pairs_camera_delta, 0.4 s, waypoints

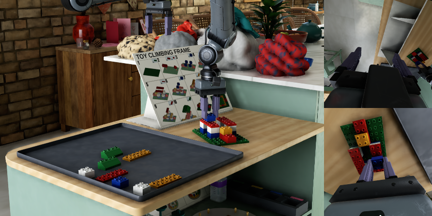R 165 21 1860, 0 97 23, -95 8 -31, 31. L -14 -312 2202, 0 97 24, 74 16 -66, 94. Base. Camera 540, 0 -97 -24

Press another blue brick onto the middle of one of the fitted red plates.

R: position x=+0 y=+4 z=+2 rotation rx=+0.0 ry=-0.1 rz=-0.1 grip=-10 | L: position x=+0 y=+0 z=+0 | base forward=+0 left=+0 turn_left=+0.0
